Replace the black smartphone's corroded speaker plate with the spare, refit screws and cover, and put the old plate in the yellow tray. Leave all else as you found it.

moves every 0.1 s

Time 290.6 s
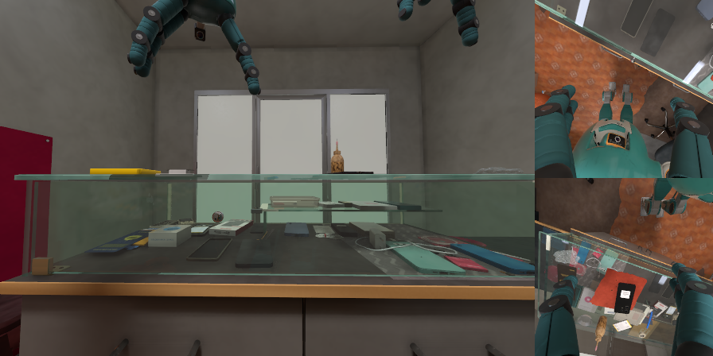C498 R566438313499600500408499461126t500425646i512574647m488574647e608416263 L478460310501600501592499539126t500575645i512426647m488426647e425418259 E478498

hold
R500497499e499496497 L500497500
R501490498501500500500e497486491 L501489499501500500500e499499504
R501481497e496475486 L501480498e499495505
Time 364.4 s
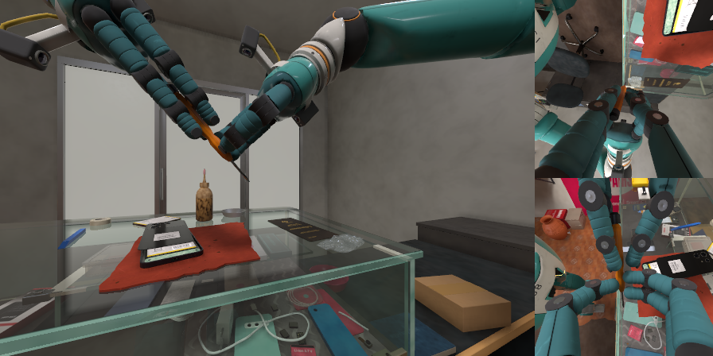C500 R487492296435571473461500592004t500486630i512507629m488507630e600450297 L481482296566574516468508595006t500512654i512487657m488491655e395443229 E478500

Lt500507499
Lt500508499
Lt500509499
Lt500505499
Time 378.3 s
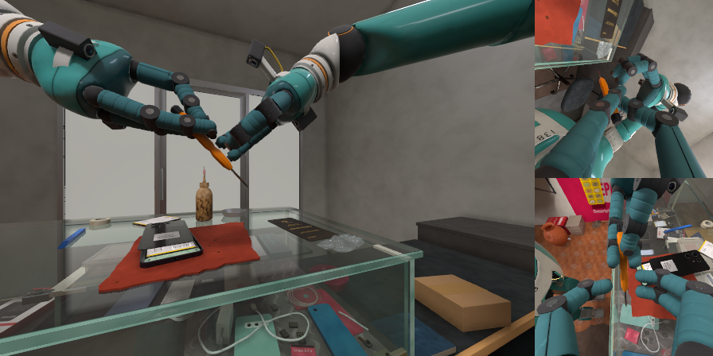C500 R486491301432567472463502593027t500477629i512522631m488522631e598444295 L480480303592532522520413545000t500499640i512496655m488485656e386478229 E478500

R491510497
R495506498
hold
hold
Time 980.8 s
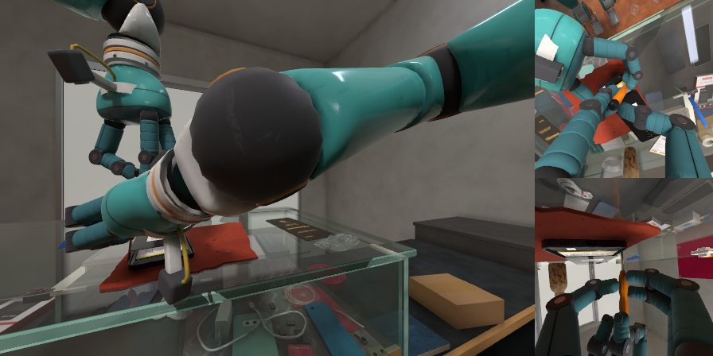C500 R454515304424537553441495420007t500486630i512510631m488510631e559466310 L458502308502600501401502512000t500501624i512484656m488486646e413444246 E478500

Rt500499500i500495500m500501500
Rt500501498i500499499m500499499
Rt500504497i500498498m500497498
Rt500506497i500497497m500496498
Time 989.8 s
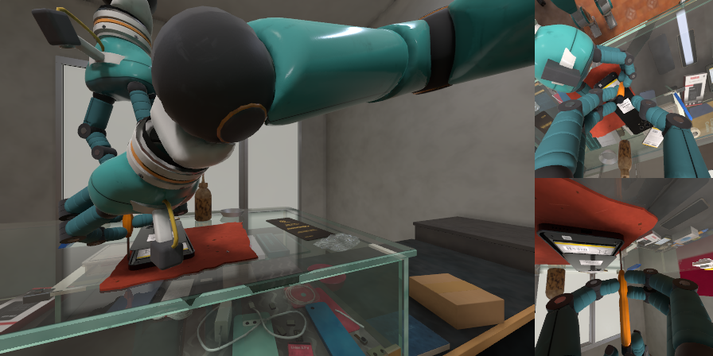C500 R452515305432553550440498420005t500486630i512509630m488509631e555457308 L454494307500600500401500512020t500519646i512483647m488482646e413440245 E478500

L499508500
L499508500
L500508500
L500506500
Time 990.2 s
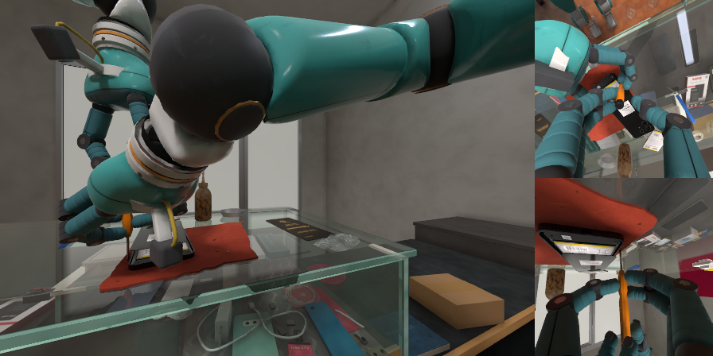C500 R452515305432553550440499420005t500486630i512509630m488509631e555457308 L454497307500600500401500512020t500519646i512483647m488482646e412442245 E478500

L500505500
L500505500
L500505500
L500504500
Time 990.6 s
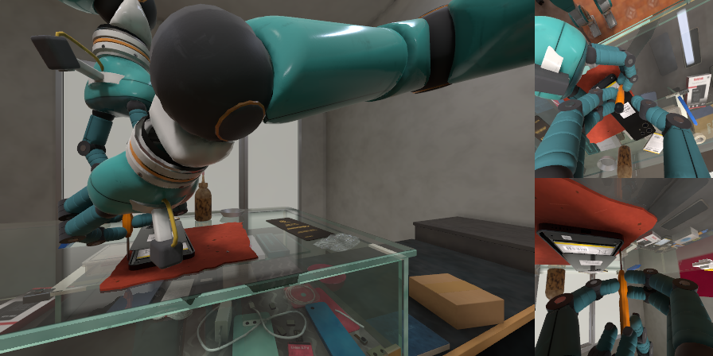C500 R452515305432553550440499420005t500486630i512509630m488509631e555457308 L454499307500600500401500512020t500519646i512483647m488482646e412443245 E478500

L500504500
L500503500
hold
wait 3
L501500500t500494500i500505500m500505500
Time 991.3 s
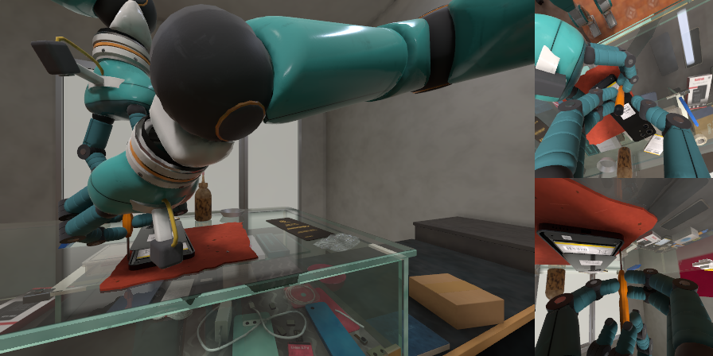C500 R452515305432553550440499420005t500486630i512509630m488509631e555457308 L454500307500600500401500512019t500519646i512483647m488482647e412443245 E478500

L502500500
Lt500494500i500505500m500505500
Lt500494500i500505500m500505500
Lt500494500i500505500m500505500
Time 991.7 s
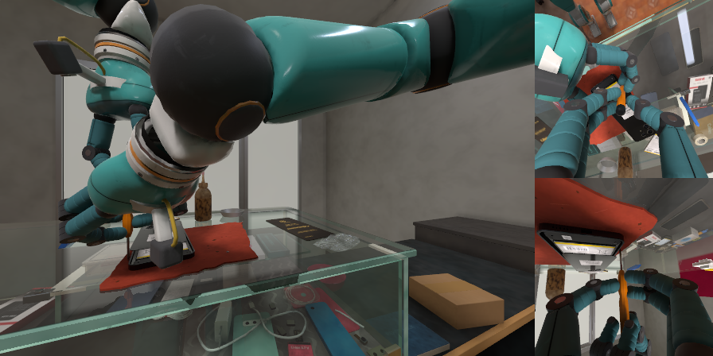C500 R452515305432553550440499420005t500486630i512509630m488509631e555457308 L454500307500600500401500512005t500511646i512489647m488488647e412443245 E478500

Lt500494500i500505500m500505500
Lt500499500i500506500m500505500
Lt500497498i500501499m500502499
Lt500494497i500502498m500504498
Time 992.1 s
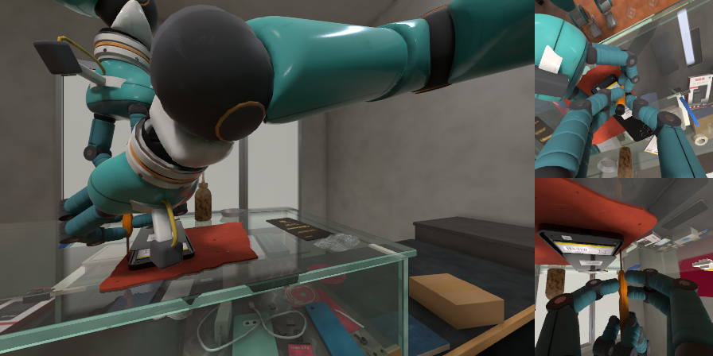C500 R452515305432553550440498420005t500486630i512509630m488509631e555457308 L454500307500600500401500512000t500509646i512492647m488491647e412443245 E478500

Lt500491496i500503498m500505497
hold
Lt500493497
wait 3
Rt500502499i500497498m500498499
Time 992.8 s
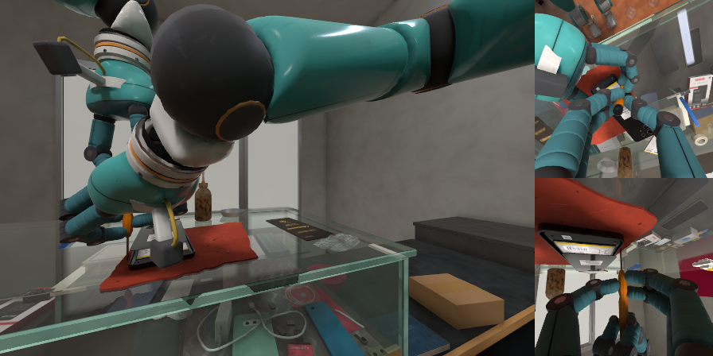C500 R452515305432553550440498420005t500486630i512509630m488509631e555457308 L454500307500600500401500512000t500507645i512493646m488491646e412443245 E478500

Rt500499500i500499500m500499500
Rt500498500i500502500m500502500
Rt500497500i500503500m500503500
Rt500496500i500505500m500504500
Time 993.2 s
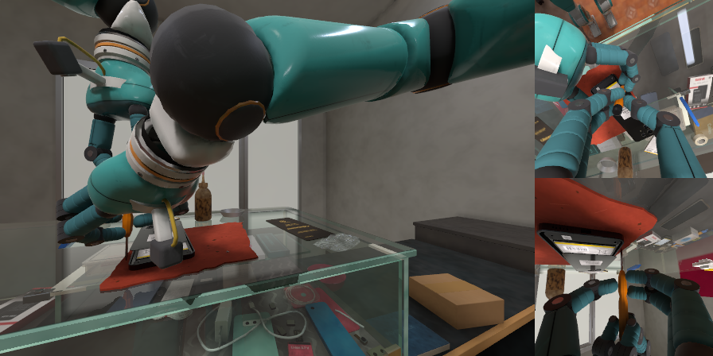C500 R452515305432553550440499420010t500483630i512511630m488511631e555457308 L454500307500600500401500512000t500507645i512493646m488491646e412443245 E478500

Rt500493500i500509500m500509500
Rt500490499i500513500m500513499
Rt500493499i500511500
Rt500496500m500507500
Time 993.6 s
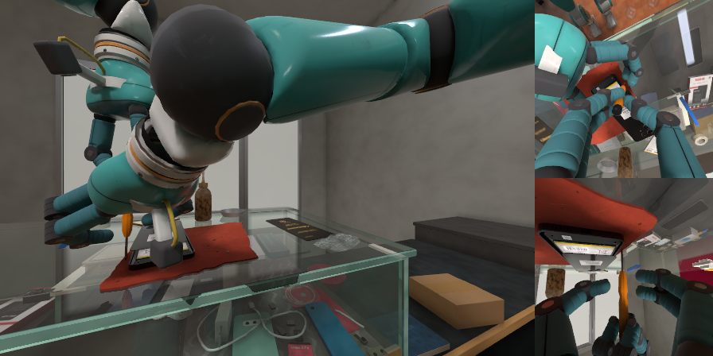C500 R452515305432553550440499420032t500474629i512523631m488523630e555457308 L454500307500600500401500512000t500507645i512493646m488491646e412443245 E478500

Rt500499500
hold
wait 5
R503500498
R508501494
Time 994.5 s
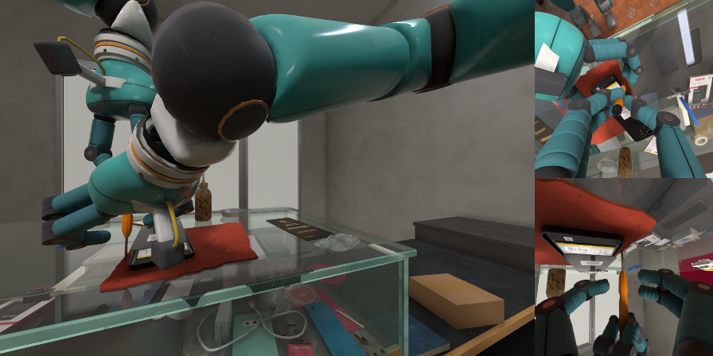C500 R453515304432553550440499420034t500473630i512525631m488525631e555457308 L454500307500600500401500512000t500507645i512493646m488491646e412443245 E478500

R509501494
Re501497499
R501500499
hold
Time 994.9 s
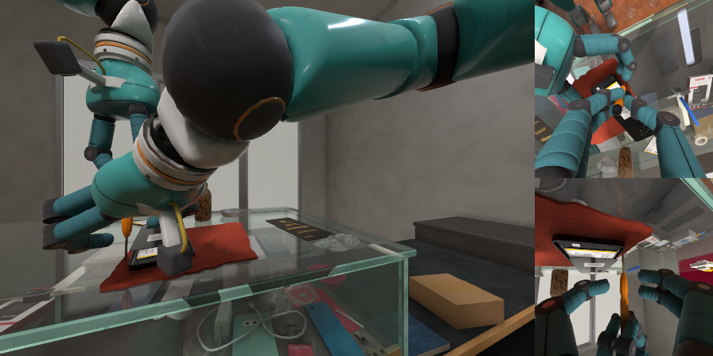C500 R455515303432553550440498420034t500473630i512525631m488525631e557456308 L454500307500600500401500512000t500507645i512493646m488491646e412443245 E478500

hold
R507501495t500493501i500508501m500507501
R515501490t500490507i500516512m500516512 L500499500
R519501490499497497500t500481515i500521516m500521516 L501495500
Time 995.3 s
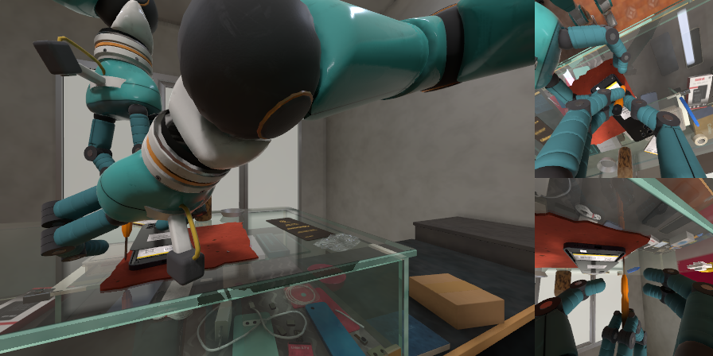C500 R459515300432554550441499420054t500466634i512537639m488537639e558456308 L454500307500600500401500512000t500507645i512493646m488491646e412443245 E478500

R518501494497495494500t500482513i500515511m500515511 L502491500
R517500498496493493500i500510505m500510505 L504493498
R517499499495492492500 L505498497
R518499499494492491500 L506500496
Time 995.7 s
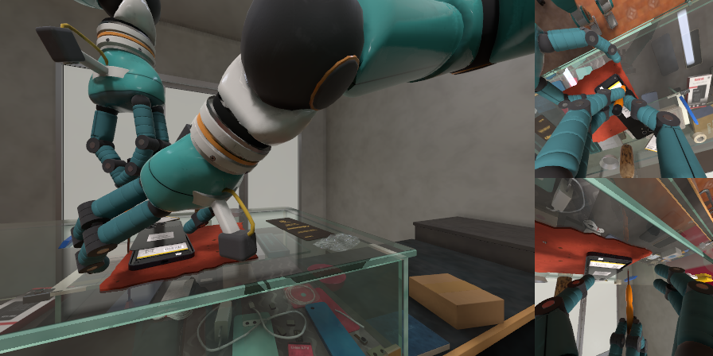C500 R467516299434564539449500414083t500450645i512550647m488550647e568451307 L456498307500600500401500512000t500507645i512493646m488491646e413442245 E478500

R517499499495492492500t500498500 L507500496
R510499500497495496500 L508501496
R503500500t500499500 L508501496
L507501496
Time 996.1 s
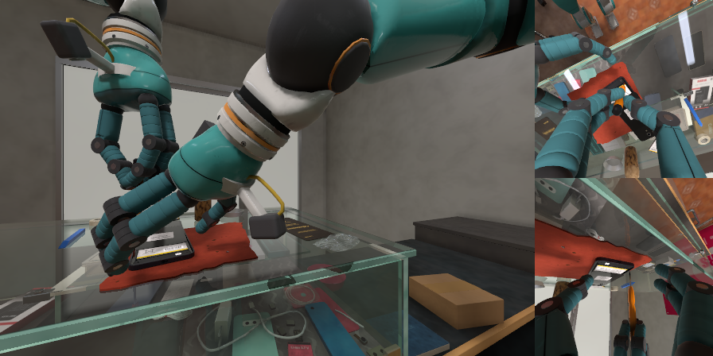C500 R471516299435569533455500411085t500448645i512551647m488551647e574447305 L459498305500600500401500512000t500507645i512493646m488491646e413441245 E478500

L506501496
L504500497
L502500499
hold
hold
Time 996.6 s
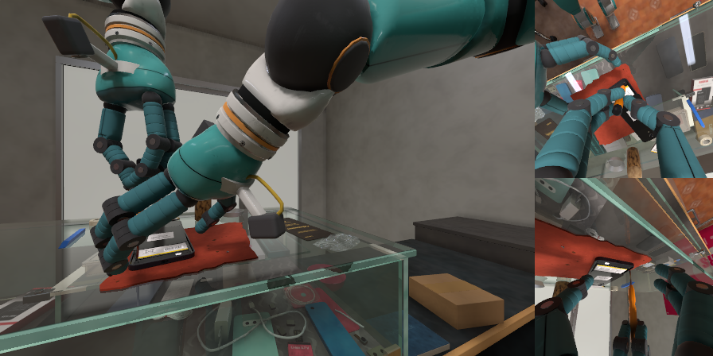C500 R471516299436569533455500411085t500449645i512551647m488551647e574447305 L461498304500600500401500512000t500507645i512493646m488491646e414441245 E478500

hold
L501500500
hold
L502500500
hold
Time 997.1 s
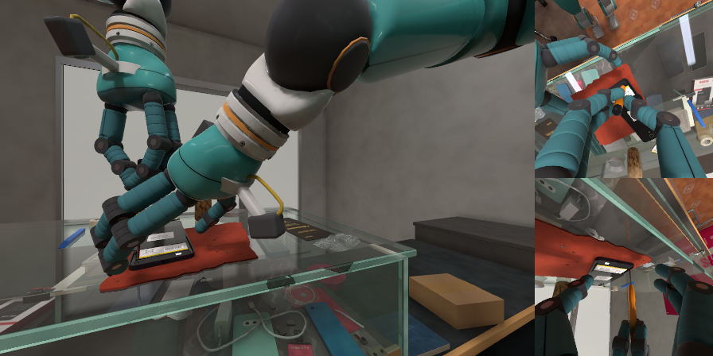C500 R471516299436569533455500411085t500449645i512551647m488551647e574447305 L461498304500600500401500512000t500507645i512493646m488491646e414441245 E478500

hold
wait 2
L500501500
L500502500
L499502500
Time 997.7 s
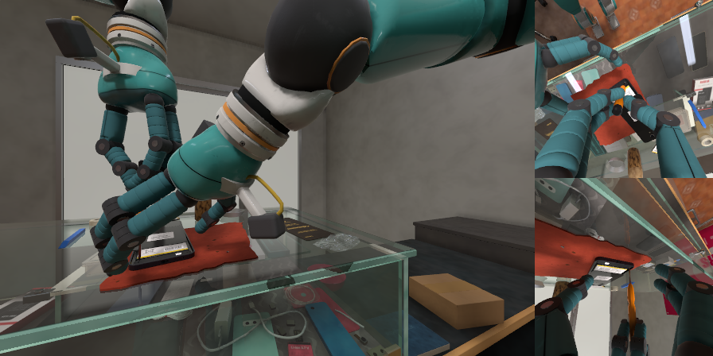C500 R471516299436569533455500411085t500449645i512551647m488551647e574447305 L461499304500600500401500512000t500507645i512493646m488491646e414441246 E478500

L499502500
L500502500
L500502500500504500500
L499502500500522500500
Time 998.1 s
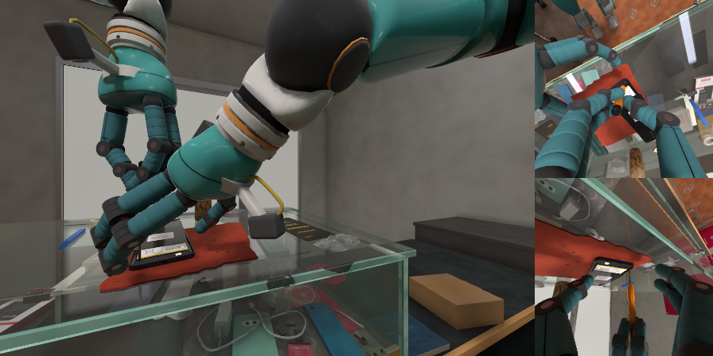C500 R471516299436569533455500411085t500449645i512551647m488551647e574447305 L461499304500600500402500518000t500506645i512493646m488491646e414442246 E478500

L499502500500541500500
L498502500500549500500
L498502500500551500500e497506502
Re498494498 L499501500500552500500
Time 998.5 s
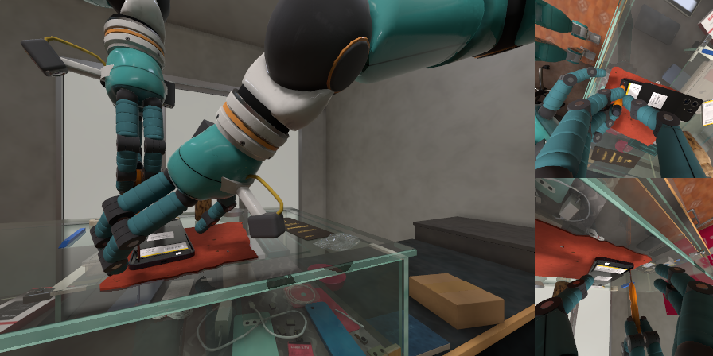C500 R471516299436569533455500411085t500449645i512551647m488551647e574446305 L461499304500600500438500579000t500506645i512493646m488491646e412444246 E478500

L499501500500552500500
L499500501500551500500
L499501502499551500500
L499501502499551500500
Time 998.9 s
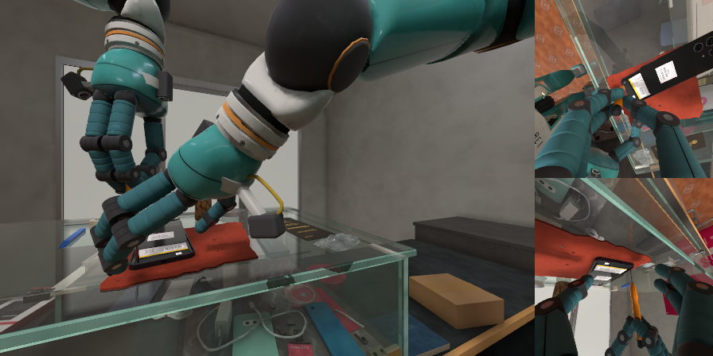C500 R471516299436569533455500411085t500449645i512551647m488551647e574445304 L460499304500600500511500599000t500506645i512493646m488491646e412448248 E478500

L500500502500547500500
L500500501500530500500
L500501500500511500500
hold
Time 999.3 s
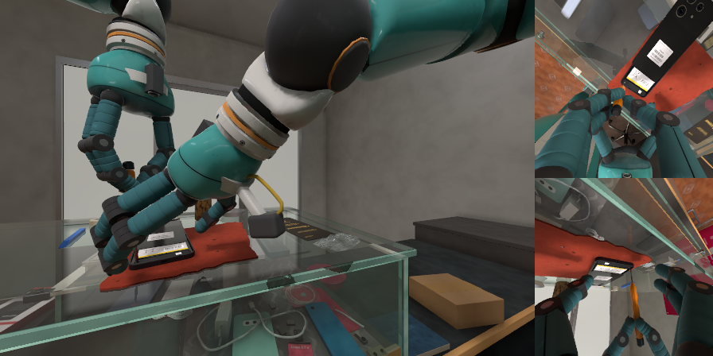C500 R471516299436569533455500411085t500449645i512551647m488551647e574445304 L460499305500600500545500589000t500506645i512493646m488491646e412450248 E478500

hold
L500499500
L500497500
L500496500
L500496500
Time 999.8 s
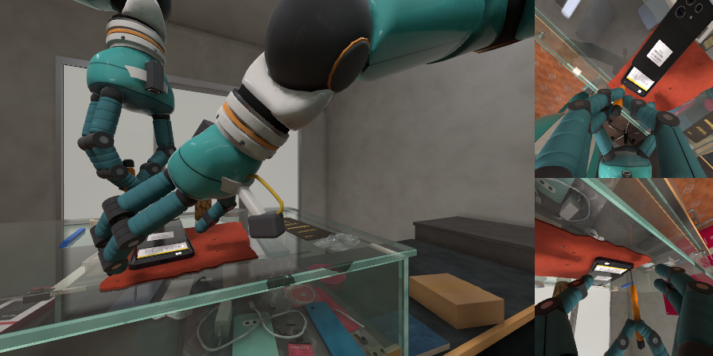C500 R471516299436569533455500411085t500449645i512551647m488551647e574445304 L460498305500600500545500589000t500506645i512493646m488491646e412450248 E478500

hold
hold
hold
hold
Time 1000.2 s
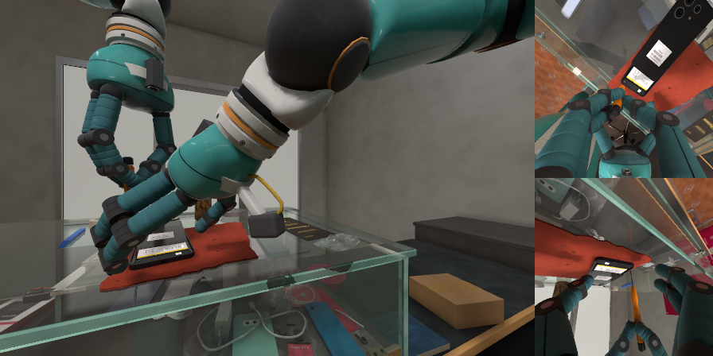C500 R471516299436569533455500411085t500449645i512551647m488551647e574445304 L460498305500600500545500589000t500505645i512493646m488492646e412450248 E478500

hold
hold
hold
L501501501
hold
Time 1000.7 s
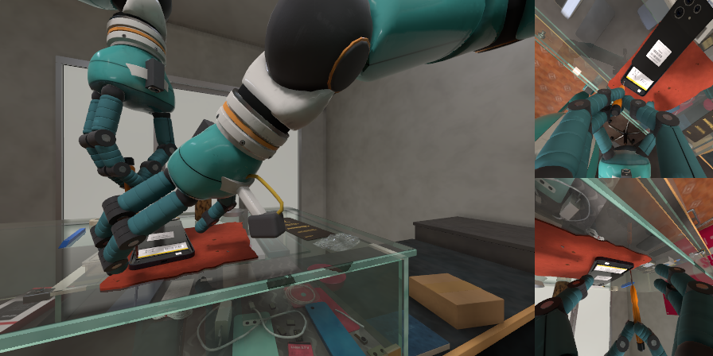C500 R471516299436569533455500411085t500449645i512551647m488551647e574445304 L460498305500600500545500589000t500505645i512493646m488493646e412450248 E478500

L501501500
hold
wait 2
L500501500
hold
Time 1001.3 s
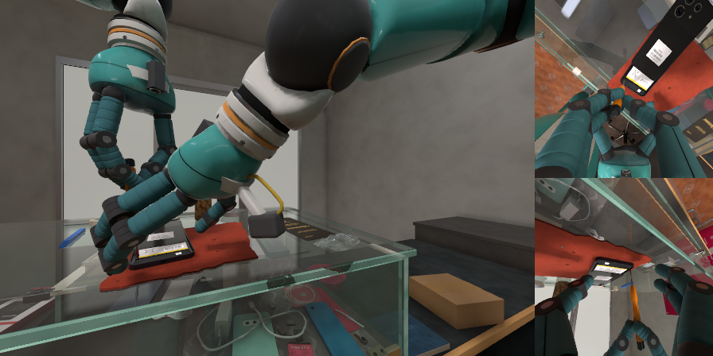C500 R471516299436569533455500411085t500449645i512551647m488551647e574445304 L461499305500600500545500589000t500505645i512493646m488493646e412450248 E478500

L500501500
L500501500
L500502500
hold
L500502501
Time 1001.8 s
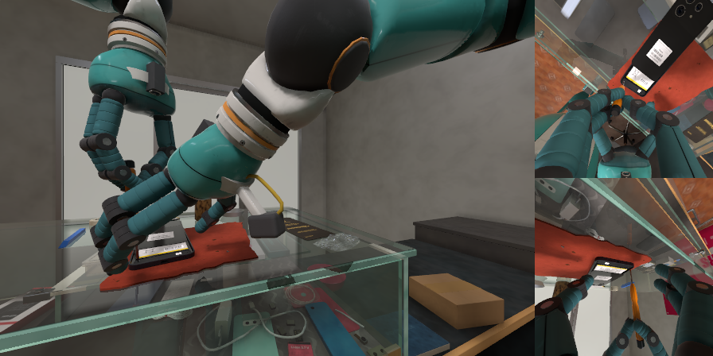C500 R471516299436569533455500411085t500449645i512551647m488551647e574445304 L461499305500600500545500589000t500505644i512493646m488493645e412450249 E478500

hold
L500502500
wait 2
L500500500
L500499500
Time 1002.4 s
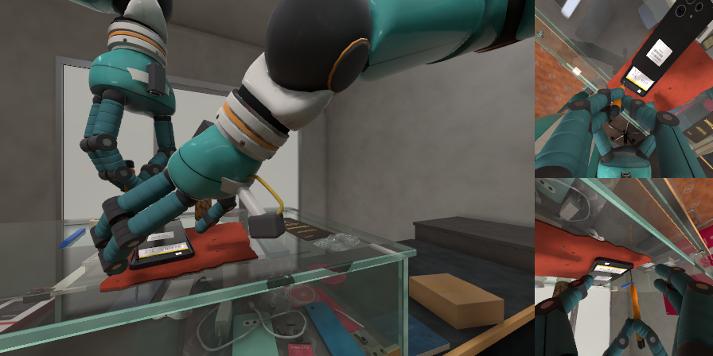C500 R471516299436569533455500411085t500449645i512551647m488551647e574445304 L461499305500600500545500589000t500504644i512493646m488493645e412450249 E478500

L500498500
hold
L500498500
L500498500
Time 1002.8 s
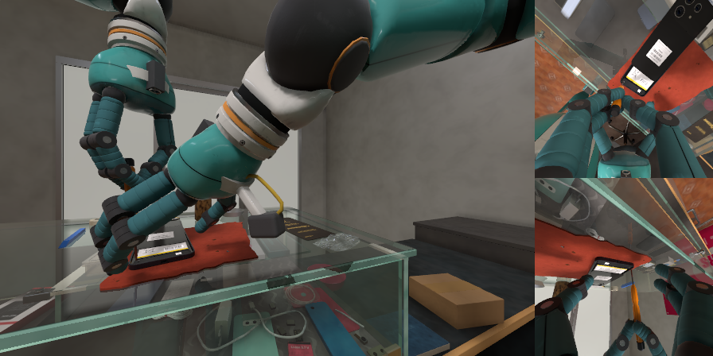C500 R471515299436569533455500411085t500449645i512551647m488551647e574445304 L460498305500600500545500589000t500504644i512493646m488493645e412450249 E478500

hold
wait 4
L500500501
L500500502
L500501502
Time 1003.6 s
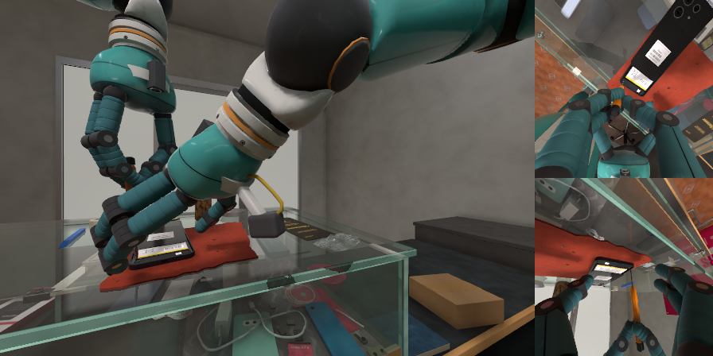C500 R471516299436569533455500411085t500449645i512551647m488551647e574445304 L460498305500600500545500589000t500504644i512493646m488493645e412450249 E478500

L500502502
hold
hold
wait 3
L500501501
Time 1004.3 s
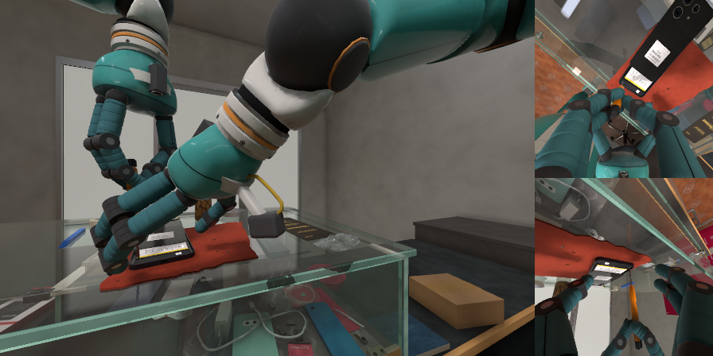C500 R471516299436569533455500411085t500449645i512551647m488551647e574445304 L460499306500600500545500589000t500504644i512493646m488493645e413450249 E478500

L500502501
hold
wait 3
L499500499
hold
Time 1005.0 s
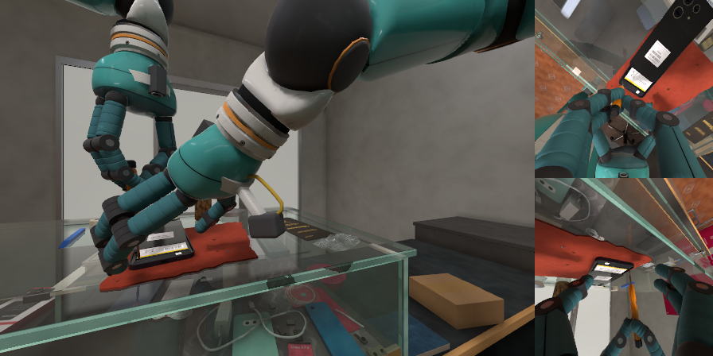C500 R471516299436569533455500411085t500449645i512551647m488551647e574445304 L460499306500600500545500589000t500504644i512493646m488493645e412450249 E478500

L500501500
hold
L500501500
L500502500
hold
L500502500
L500503500
hold
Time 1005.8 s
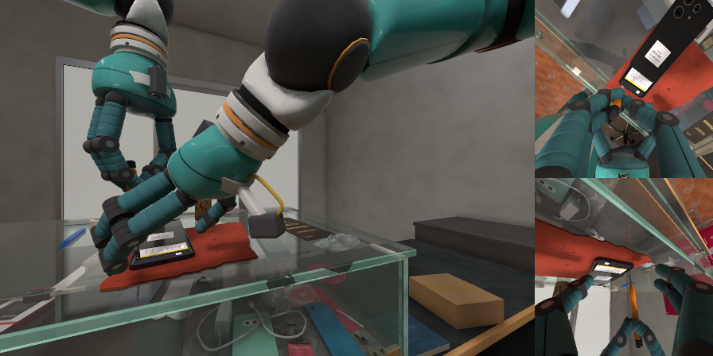C500 R471516299436569533455500411085t500449645i512551647m488551647e574445304 L460499306500600500545500589000t500504644i512493646m488493645e412450249 E478500

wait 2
L500501500
L500500500
L500499500
L500498500
L500497500
